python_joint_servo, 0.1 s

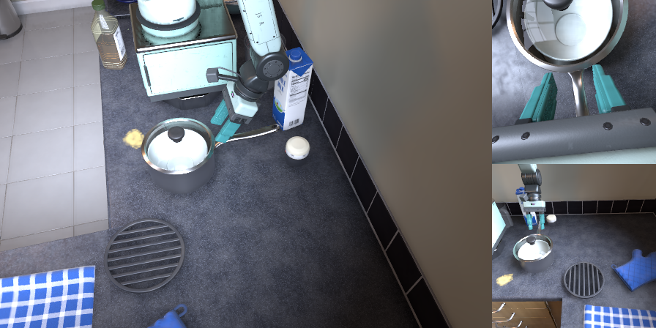R joints -15 42 18 131 -60 45 -3, 301 36 128, 0 -51 -86, -100 1 0, 49. Camera 975 -74 884, -58 15 -80, 24 97 1
arm.servo_j([-0.264, 0.731, 0.312, 2.286, -1.044, 0.785, -0.045])
arm.gripper.move(0.049)

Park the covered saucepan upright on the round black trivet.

arm.servo_j([-0.304, 0.788, 0.310, 2.247, -1.048, 0.781, -0.004])
arm.gripper.move(0.044)
